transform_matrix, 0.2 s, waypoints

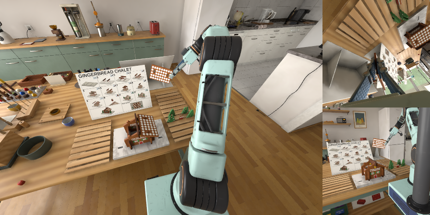R 610 -88 1028, 9 62 -78, -94 32 15, 7. Base. Camera -1 118 1387, 68 -15 -72, -21 -98 0
matrix: -0.337 -0.938 0.086 0.610 -0.721 0.315 0.617 -0.088 -0.606 0.146 -0.782 1.028; gripper: 0.007
base: 0.000 0.000 0.000

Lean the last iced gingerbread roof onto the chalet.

matrix: -0.458 -0.884 0.090 0.590 -0.632 0.396 0.667 -0.071 -0.625 0.249 -0.740 1.037; gripper: 0.000
